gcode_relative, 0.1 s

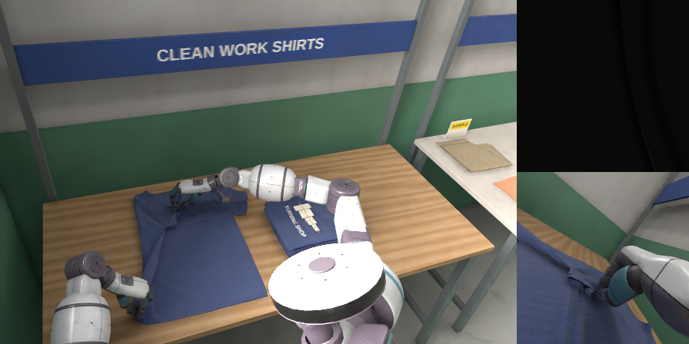R 880 -389 47, 41 28 -87, 70 51 49, 0, tips 20 47 153, 29 62 155, 6 61 153. L 690 61 48, 0 0 -100, 67 74 0, 0, tips 22 -50 154, 33 -65 156, 6 -63 154. Base. Camera 49 607 1262, 34 -70 -62, -87 -49 8

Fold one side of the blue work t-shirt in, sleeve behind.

T2 G91 G1 X1.0 Y0.2 Z2.1 A0.0 B0.0 C0.0 S0.3
